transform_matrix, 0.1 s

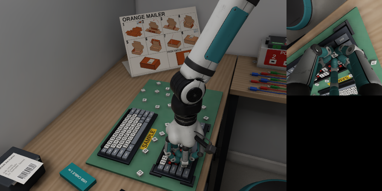R 445 403 45, 0 0 -100, 99 14 0, 17, tips 0 -16 146, 15 -5 146, 10 14 146, -10 13 146, -15 -5 146. Camera 269 909 625, 43 -71 -55, -87 -49 -4
matrix: -0.140 0.990 0.000 0.445 0.990 0.140 -0.004 0.403 -0.004 -0.001 -1.000 0.045; gripper: 0.017; thumb: 0.000 -0.016 0.146; index: 0.015 -0.005 0.146; middle: 0.010 0.014 0.146; ring: -0.010 0.013 0.146; little: -0.015 -0.005 0.146

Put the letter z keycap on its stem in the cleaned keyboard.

matrix: -0.141 0.990 0.000 0.445 0.990 0.141 -0.004 0.403 -0.004 -0.001 -1.000 0.043; gripper: 0.015; thumb: 0.000 -0.015 0.147; index: 0.015 -0.004 0.146; middle: 0.009 0.013 0.146; little: -0.014 -0.004 0.146
